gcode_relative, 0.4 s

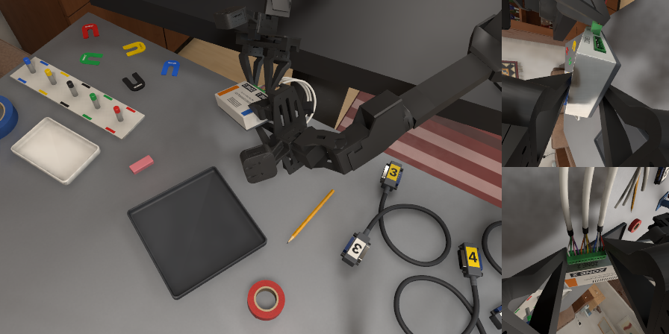R 342 -70 107, 64 16 -75, 36 80 48, 43. L 429 -49 135, -41 -81 -43, 23 36 -90, 30. Camera 857 100 689, -50 -17 -85, -38 92 4

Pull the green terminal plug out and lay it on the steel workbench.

T1 G91 G1 X-7.9 Y4.2 Z2.2 A2.3 B3.3 C-5.9 S32.1
T2 G91 G1 X-5.9 Y3.3 Z3.1 A-0.8 B-0.8 C1.3 S19.2
